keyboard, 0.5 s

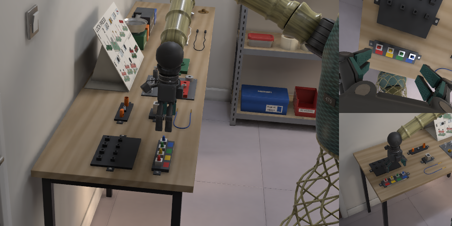R 28 831 1636, -1 100 0, 11 0 99, 112. Base. Camera 962, 2 44 90, 100 -5 0

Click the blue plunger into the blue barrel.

esc
